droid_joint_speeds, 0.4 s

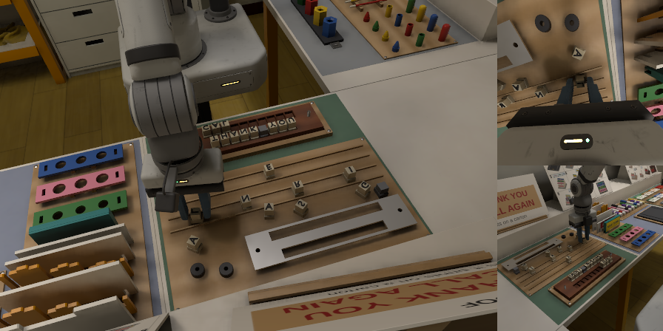R joints 4 29 113 0 38 8, 543 -31 828, 0 0 -100, -21 -98 0, 26. Torso joints 415. Camera 922 -12 1349, -64 13 -75, 27 96 -6

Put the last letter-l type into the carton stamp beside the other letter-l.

[0.00, 0.00, 0.00, 0.00, 0.00, 0.00, 1.00, 0.000]
